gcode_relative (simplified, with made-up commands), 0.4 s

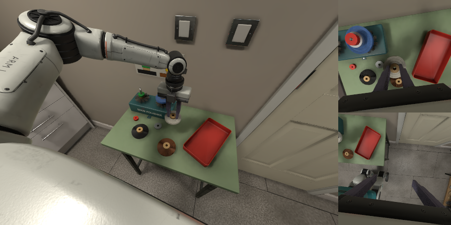R 320 -312 373, 0 0 -100, 0 -100 0, 128. L 492 151 124, 0 1 -100, 6 -100 -1, 32. Base. Head 22 48. Camera 143 30 546, 62 25 -74, 38 -93 0

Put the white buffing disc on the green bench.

T2 G91 G1 X-8.4 Y-20.8 Z-76.1 A0.0 B0.0 C0.0 S0.2
